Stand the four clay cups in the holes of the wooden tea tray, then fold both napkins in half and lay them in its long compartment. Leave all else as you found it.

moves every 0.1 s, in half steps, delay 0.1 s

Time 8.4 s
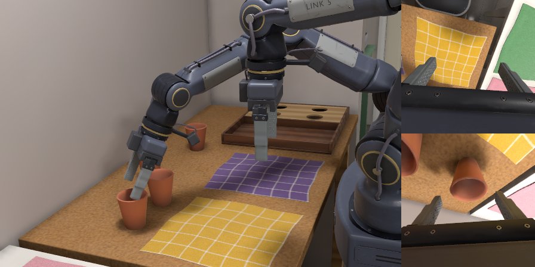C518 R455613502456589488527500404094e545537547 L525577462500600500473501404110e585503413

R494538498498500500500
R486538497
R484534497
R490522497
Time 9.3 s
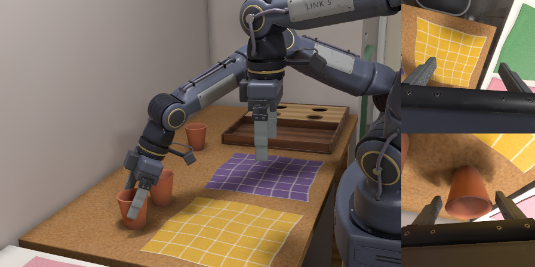C518 R452624501457589488527500404094e542544545 L525577462500600500473501404110e585503413

R502498500
hold
hold
hold
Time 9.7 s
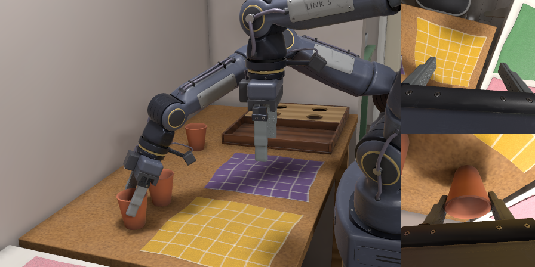C518 R452624501457589488527500404069e542545545 L525577462500600500473501404110e585503413

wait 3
R502470500
R504440502
R507410511500502502500e517462513
R514404523500504500500e524454522
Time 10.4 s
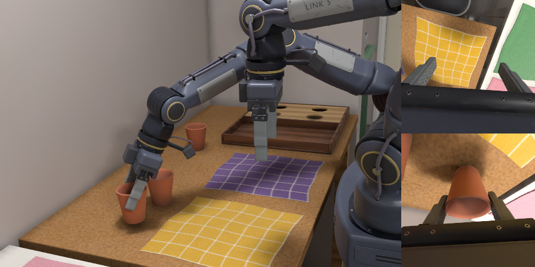C518 R452618501457589488526500404068e543542546 L525577462500600500473501404110e585503413

R528416552500510500500e535442539
R542444577500514500500e544436553
R553466596500518500500e552438562
R557482600500520500500e552444558
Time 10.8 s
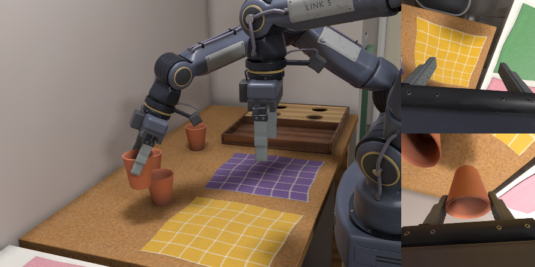C518 R458602511455589491520500402068e550530554 L525577462500600501473501404110e585503413

R557494602500522500500e552452554
R555498600500520500500
R557502600500520498500
R559502603500522498500
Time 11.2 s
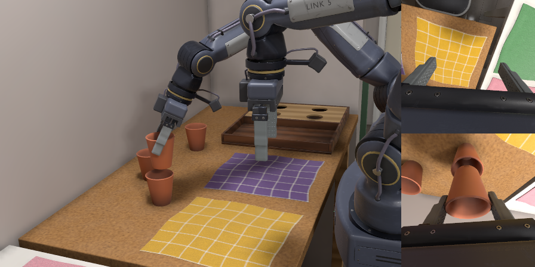C518 R469600532454589497505500400068e562519565 L525577462500600501473501404110e585503413

R557500598500520500500
R557500600502520500500
R557502602502522500500
R555502598500522500500 L502498500
